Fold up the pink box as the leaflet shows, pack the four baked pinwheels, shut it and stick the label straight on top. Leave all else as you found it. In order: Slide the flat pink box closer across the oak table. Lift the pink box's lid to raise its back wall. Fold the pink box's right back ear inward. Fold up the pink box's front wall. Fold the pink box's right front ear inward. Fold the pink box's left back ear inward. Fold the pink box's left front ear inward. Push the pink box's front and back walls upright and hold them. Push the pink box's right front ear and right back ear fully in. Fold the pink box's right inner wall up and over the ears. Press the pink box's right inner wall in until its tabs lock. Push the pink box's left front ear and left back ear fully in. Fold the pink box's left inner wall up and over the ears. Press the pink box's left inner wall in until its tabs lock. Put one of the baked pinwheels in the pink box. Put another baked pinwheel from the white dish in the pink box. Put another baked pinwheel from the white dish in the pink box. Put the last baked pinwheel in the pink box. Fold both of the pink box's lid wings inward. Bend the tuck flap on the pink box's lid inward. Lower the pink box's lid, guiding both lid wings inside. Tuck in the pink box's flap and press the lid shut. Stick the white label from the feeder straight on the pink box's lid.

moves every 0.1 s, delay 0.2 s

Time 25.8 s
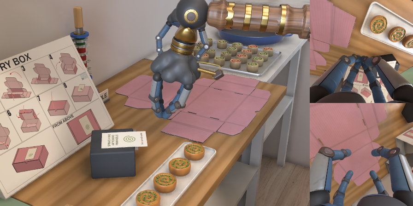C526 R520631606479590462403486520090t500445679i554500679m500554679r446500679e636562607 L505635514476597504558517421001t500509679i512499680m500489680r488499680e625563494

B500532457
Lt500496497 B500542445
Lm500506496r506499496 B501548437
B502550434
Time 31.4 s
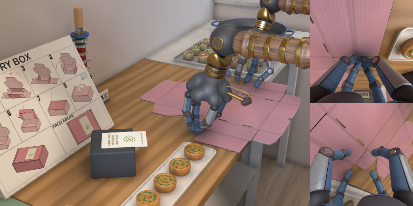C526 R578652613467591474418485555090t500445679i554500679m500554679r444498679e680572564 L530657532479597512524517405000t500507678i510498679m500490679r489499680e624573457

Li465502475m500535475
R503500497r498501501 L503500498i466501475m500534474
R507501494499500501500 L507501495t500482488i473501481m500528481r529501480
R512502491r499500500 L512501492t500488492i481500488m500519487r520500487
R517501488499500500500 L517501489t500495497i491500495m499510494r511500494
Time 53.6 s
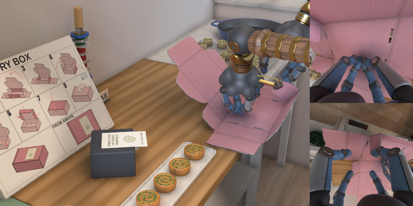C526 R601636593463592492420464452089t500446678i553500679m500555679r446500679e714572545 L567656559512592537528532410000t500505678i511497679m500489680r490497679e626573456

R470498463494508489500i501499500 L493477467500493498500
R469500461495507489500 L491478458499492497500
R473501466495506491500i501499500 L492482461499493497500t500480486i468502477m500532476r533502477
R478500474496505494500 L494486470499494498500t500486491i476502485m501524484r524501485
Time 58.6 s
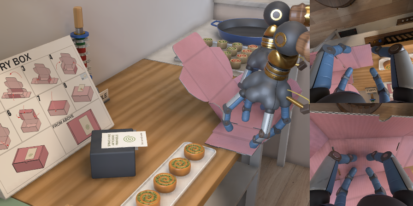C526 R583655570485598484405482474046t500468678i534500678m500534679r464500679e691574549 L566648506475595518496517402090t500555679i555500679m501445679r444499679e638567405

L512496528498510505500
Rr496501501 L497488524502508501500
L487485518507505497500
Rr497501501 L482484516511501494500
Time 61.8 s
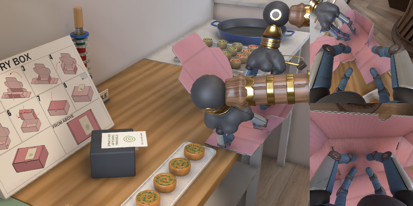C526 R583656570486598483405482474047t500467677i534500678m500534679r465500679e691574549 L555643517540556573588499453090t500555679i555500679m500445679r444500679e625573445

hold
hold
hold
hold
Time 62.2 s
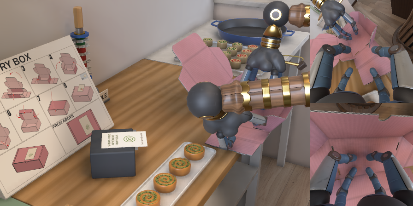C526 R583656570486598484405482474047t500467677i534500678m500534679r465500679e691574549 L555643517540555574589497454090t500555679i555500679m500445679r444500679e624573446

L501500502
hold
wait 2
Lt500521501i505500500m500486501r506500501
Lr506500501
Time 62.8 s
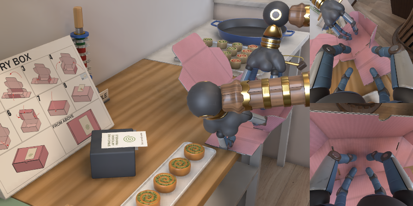C526 R583656570486598483405482474047t500467677i534500678m500534679r465500679e691574549 L555643517540555573589497454091t500556679i555500679m500445679r445500679e624573446

Lt500521500m500486501r506500502
Lt500521498m500486500r506500501
Lt500521497m500486500r506500501
Lt500521495m500486499r506501501
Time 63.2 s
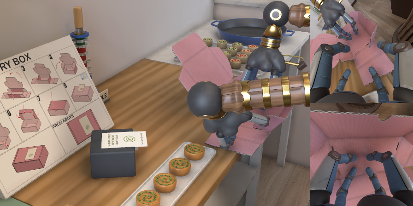C526 R583656570486598483405482474047t500467677i534500678m500534679r465500679e691574549 L555643517540555573589497454135t500582679i559500679m500428680r451499681e624573446

Lt500521494m500486499r506501501
Lt500518494m500486498r506500501
Lt500513496m500486498r506500501
Lt500509498m500486497r506500501
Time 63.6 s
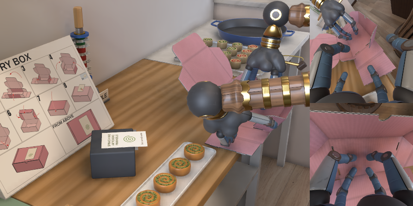C526 R583656570486598483405482474047t500467677i534500678m500534679r465500679e691574549 L555643517540555573589497454184t500612672i559500679m500408679r459500682e624573446

Lt500506498m500486496r506500500
Lt500506498m500486496r506500500
L502500501t500506498m500486495r507500499
Rt500479508 L505505507t500505499m500487495r508500499
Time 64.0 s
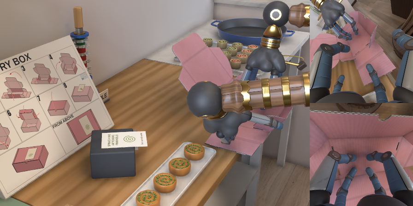C526 R583656570486598483405482474047t500467677i534500678m500534679r465500679e691574549 L555643517540555573589497454195t500620670i559500679m500393675r465500683e624573446

L508511514t500505498m500487494r508500498
L512516520499500500500t500505498m500490496r509500498
L514518524498500500500t500505498m500493497r509500498
Rt500478507 L515515526t500505498m500495498r509500497
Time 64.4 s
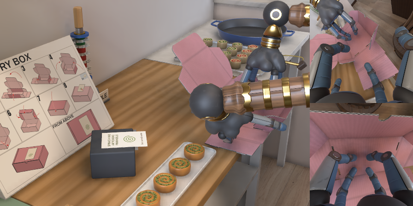C526 R583655570486598484405482474047t500468678i534500678m500534679r465500679e691574549 L558648523540555573589496454195t500628667i559500679m500376668r476500681e624573446

L515511526t500505498m500495498r509500497
L513507523t500505498m500496498r509500496
L512505521t500505498m500496499r509500497
Rt500478506 L511502518t500505497m500496499r509500497
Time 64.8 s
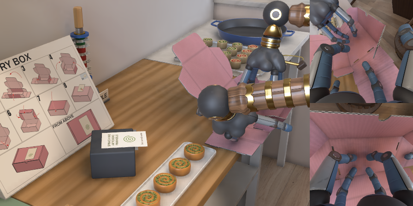C526 R583655570486598484405482474047t500468678i534500678m500534679r465500679e691574549 L564653533540556572589496454195t500634664i559500679m500371666r486500678e625573447

L510500516t500506496m500496499r509500497
L508499513t500506495m500495497r508500496
L507499510t500505496
L504500506t500504497
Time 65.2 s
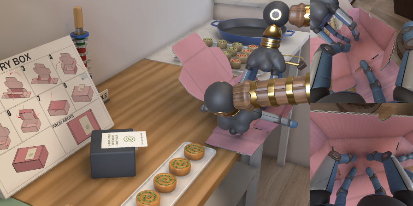C526 R583656570486598483405482474047t500467677i534500678m500534679r465500679e691574549 L568653540540556572589496454195t500642660i559500679m500366665r496500674e626573447

hold
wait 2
Lt500499501m500508506
Lm500509507
Rt500479507 Lm500513508
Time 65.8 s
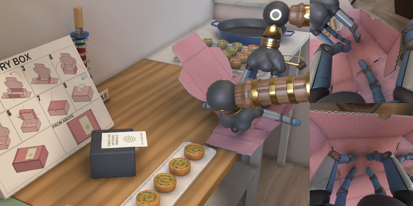C526 R583656570486598483405482474047t500467677i534500678m500534679r465500679e691574549 L569653542540556573589496454195t500646657i559500679m500365664r499500672e626574447

Lm500513507
Lm500513507
Lm499513506
Lm499514506
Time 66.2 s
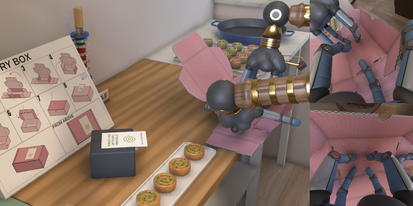C526 R583656570486598483405482474047t500467677i534500678m500534679r465500679e691574549 L568653542540556573589496454195t500645658i559500679m500377672r499500672e626574447

Lt500501500m500514506
Lm501514505
Lm502514504
Lt500498501m502514504
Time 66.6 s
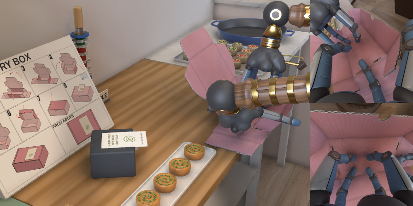C526 R583656570486598483405482474047t500467677i534500678m500534679r465500679e691574549 L568653541540556573589496454195t500646657i559500679m499390678r499500672e626574447

Lm502514504
Lt500499500m502514503
Lt500482513m500502499
Lt500475516m499495498
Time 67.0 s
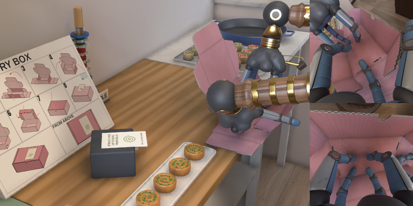C526 R583656570486598483405482474047t500467677i534500678m500534679r465500679e691574549 L568653541540556573589496455195t500644659i559500679m501403681r499500672e626574447

Lt500474515m499501499
Lt500473512m498503500
Lt500472510
Lt500474507m499503500
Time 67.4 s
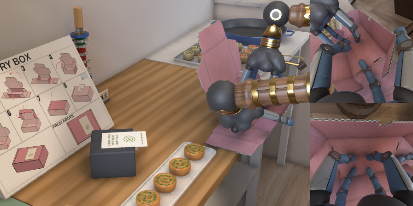C526 R583656570486598483405482474047t500467677i534500678m500534679r465500679e691574549 L569653541540556573589496454195t500619675i559500679m500403680r499500672e626573447

Lt500483503m500504500
Lt500493500m502507501
hold
hold
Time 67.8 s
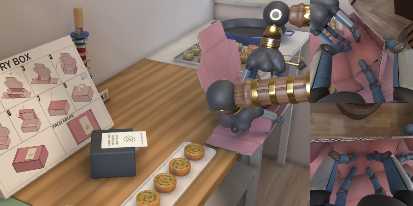C526 R583656570486598483405482474047t500467677i534500678m500534679r465500679e691574549 L569653542540556572589496454168t500592683i559500679m499405680r499500672e626573447

hold
Lm500506500
Lm500507500
Rt500480508 Lm500506500
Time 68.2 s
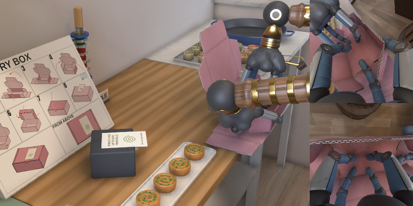C526 R583656570486598483405482474047t500467677i534500678m500534679r465500679e691574549 L568653542540556573589496454166t500592682i559500679m500406680r499500672e626574447

hold
hold
Rt500479507
hold
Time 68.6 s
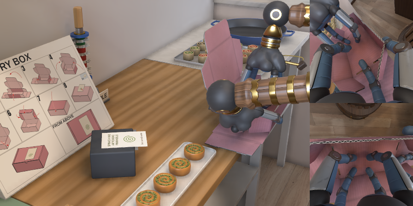C526 R583655570486598483405482474046t500468678i534500678m500534679r465500679e691574549 L569653542540556573589496454165t500592682i559500679m500408679r499500672e626573447

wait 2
Rt500476506i503500500m500503500r498500500 L502499502502500500500
L503498505504501500500
Rt500475506 L504497509505501499500
L505496512506501499500
L506496512507501499500
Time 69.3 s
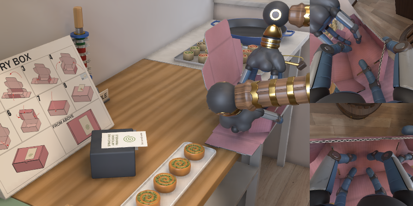C526 R583656570486598484405482474051t500466677i537500678m500537679r464500679e691574549 L569653544541551575588497453165t500592682i559500679m498408679r499500672e625573448

L506496512507501499500
R505507500 L505497509505501499500
R504504500499500501500 L503498506
R503499500
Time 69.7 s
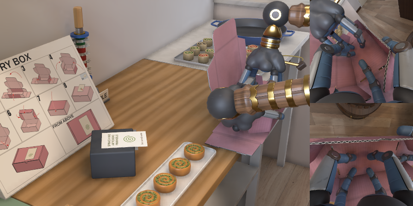C526 R583655570485598484405482474053t500464678i537500679m500537679r464500679e691574549 L571651547543544579588500452163t500592682i559500679m499410679r499500672e624573450

R504494500500500500500
R509484504500501501500t500486504 Lm500503500
R514474509500501503500t500496501 Lm499504500
R519469515500501504500t500513497
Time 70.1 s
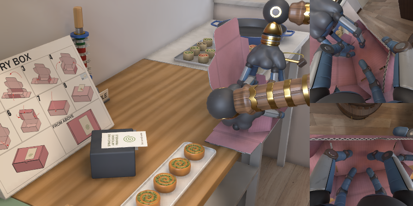C526 R585650572485598484405481475073t500444684i537500679m500537679r464500679e693574549 L571651549543544579588500452161t500592682i559500679m500411679r499500672e624573451

R521469519500500503500t500517495 Lm500504500
R519473520500500502500t500514496
R514480518t500507498
R508490511
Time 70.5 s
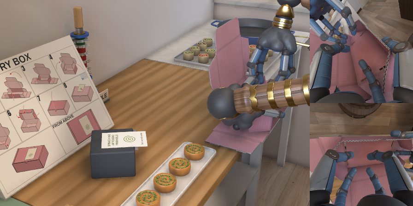C526 R592638579481597484406477475057t500460680i537500679m500537679r464500679e701574547 L572651548543544579588500452161t500592682i559500679m499412679r499500672e624573451

hold
R501499500
hold
hold
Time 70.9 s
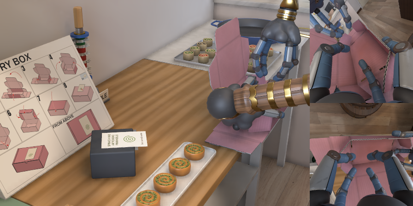C526 R594636582481597484406477475054t500463679i537500679m500537679r463500679e701574547 L572651548543544579588500452161t500592682i559500679m499412679r499500672e624573451

hold
L501500499
L501500498
hold
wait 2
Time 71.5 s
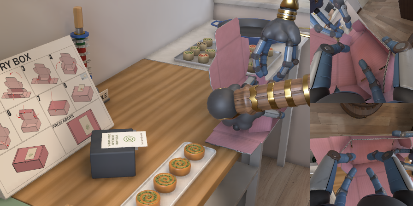C526 R594636582481597484406477475054t500463679i537500679m500537679r463500679e701574547 L572651548543544579588500452161t500592682i559500679m500412679r499500672e624573450

Lm500510500
Lm501512501
Lm501514501
Lm500514500
hold
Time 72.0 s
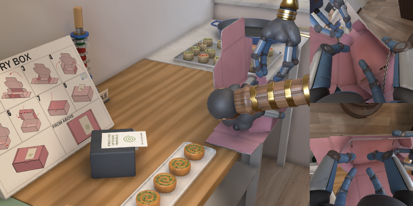C526 R594636582481597484406477475054t500463679i537500679m500537679r463500679e701574547 L572651548543544579588500452155t500593682i559500679m501418680r499500672e624573450

hold
hold
hold
hold
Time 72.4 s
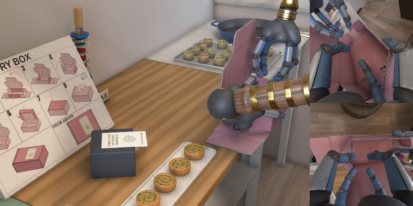C526 R594636582481597484406477475054t500463679i537500679m500537679r463500679e701574547 L572651548543544579588500452150t500593682i559500679m501423679r499500672e624573450

R506501510t500495500i505500500m500506500r494500500
R512502521499500501500t500489500i511500500m500511500r488500500 L500499499
R518502530498500502500t500485500i516500500m500516500r484500500
R521502536499501503500t500488500i513500500m500513500r487500500 L500499500500499500500
R522503538499501503500 L499499500
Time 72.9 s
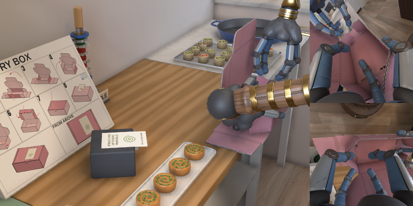C526 R599637592479596482406475476080t500450679i549500679m500550679r451500679e701574548 L571651548543544579588500452150t500593682i559500679m500424679r499500672e624573450

R522504537498500502500 L500500499501499500500
R519507533499500502500 L500502499
R515512528500501502500 L500504499500499500500
R511519519 L500506499
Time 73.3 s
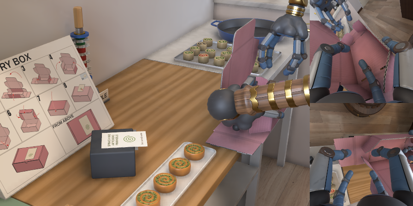C526 R607639606476595480407471477089t500446679i554500679m500555679r446500679e700574549 L571652548542543580588500453149t500593682i559500679m501424679r499500672e624573450

R505524511500500500500 L501508498
R502523507 L501508499
R501518505 L501508499m497494500
R501510502 Lm495490499r493499503
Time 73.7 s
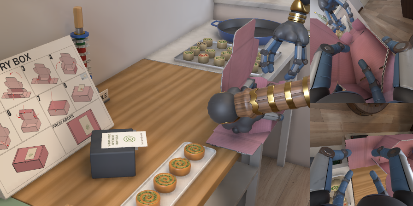C526 R610648612475595479407470477090t500446679i554500679m500555679r445500679e698574550 L571654548541544580589500454149t500593682i559500679m502425679r503500670e624573451

R501503500 Lm494488498
Lm495493498r491499504
Lm498501499r490499506
Lm503510501r489498507
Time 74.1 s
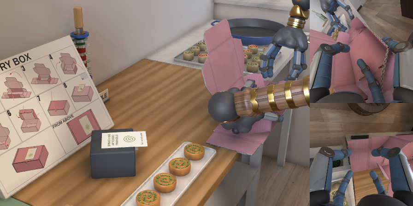C526 R610651613475595480407470477090t500446679i554500679m500555679r445500679e697574550 L571654548541546579589500454162t500593682i559500679m496412678r506500668e624573451

hold
Lm505509502r492500504
R500498499 Lm507509502r492500504
Lm509510501r492499503
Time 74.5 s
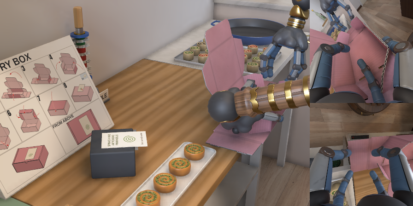C526 R610651613475595480407471477090t500446679i554500679m500555679r445500679e697574550 L571654548541546579589500454158t500593681i559500679m498416678r505500669e624573451

Lm509511501r492499504
R500500500 Lm507512500
Lm504512499r490498506
hold
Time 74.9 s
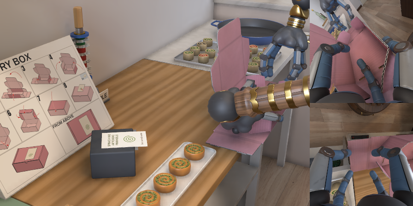C526 R610651613475595480407471477090t500446679i554500679m500555679r445500679e697574550 L571654548541546579589499454152t500594681i559500679m504422679r506501668e624573451

hold
hold
hold
R497499491
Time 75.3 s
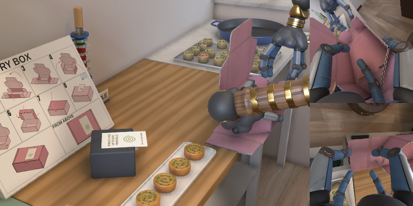C526 R610651613475595480407471477090t500446679i554500679m500555679r445500679e697574550 L571654548541546579589499454150t500594681i559500679m504424679r506500668e624573451

R493499483
R489499477500501500500
R487499473
R485499472
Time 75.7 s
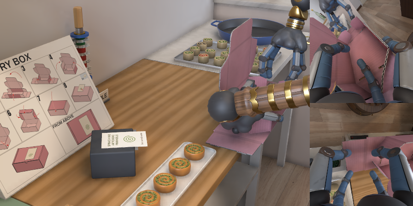C526 R606651606475595480407471478090t500446679i554500679m500555679r445500679e699574549 L571654548541546579589499454150t500594681i559500679m504424679r506500668e624573451

R485500474501498501500
R483500478503494504500
R480500482505490506500i502501501m501501500
R478500485506489506500i504501501
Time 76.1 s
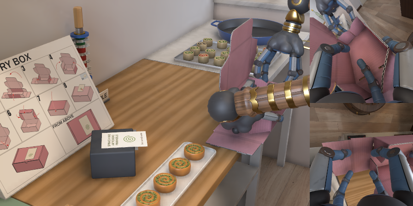C526 R600651597473595482409469474088t500446679i552499678m499554679r445500679e702574548 L571654548541546579589499454150t500594681i559500679m504424679r506500668e624573451

R479500486506490506500i504501501
R487499487500493501500m501502501
R497498487494496495500i503501501m501503501
R504498488490499491500
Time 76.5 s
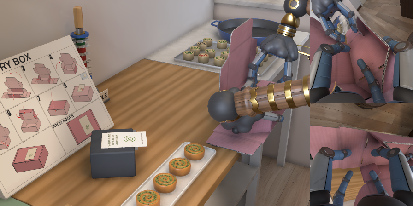C526 R592651590472594481415466459089t500446679i554500679m501554679r445500679e700574548 L571654548541546579589499454150t500594681i559500679m504424679r506500668e624573451

R509498490488501489500m500502500
R513498501491504491500i502500500
R517498514496506495500m499501500
R522499528503509500500i501499499
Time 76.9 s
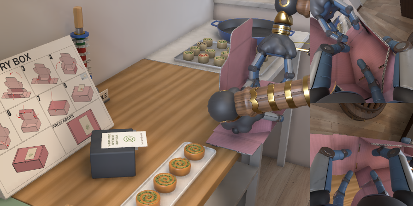C526 R597650589483593468410472467091t500446679i556501680m501556679r445500679e693574551 L571654548541546579589499454151t500594681i559500679m504424679r506500668e624573451

R524499538508510504500
R523498534511507506500i500498499m499499500
R519495524513501507500i499499500
R516493514514496507500
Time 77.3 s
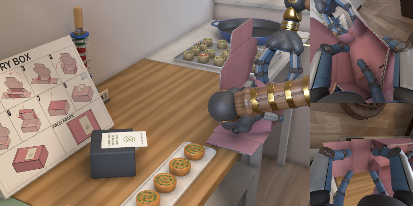C526 R606650603474595482408470474090t500446679i556500679m500556679r445500679e700574548 L571654548541546579589499454150t500594681i559500679m504424679r506500668e624573451

R514492508515493507500i499500500e535496491
R513492505515491508500i499500500
R513492504515490508500
R514493504515491507500
